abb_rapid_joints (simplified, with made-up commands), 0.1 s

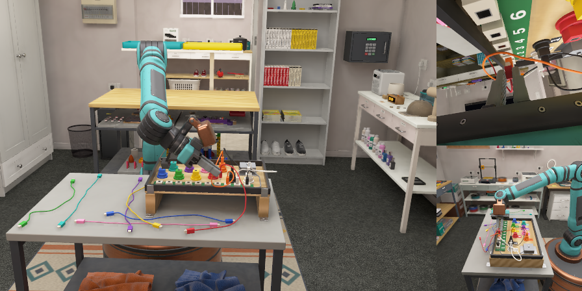R joints -34 8 104 59 69 -102, 538 531 131, -31 75 -58, -92 -39 0, 12. Camera 1610 1023 568, -87 -39 -29, -42 91 2
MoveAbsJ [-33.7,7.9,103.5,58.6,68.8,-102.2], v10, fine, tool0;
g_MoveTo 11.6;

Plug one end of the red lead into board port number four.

MoveAbsJ [-33.2,7.8,103.8,58.6,69.1,-102.6], v20, fine, tool0;
g_MoveTo 0.0;
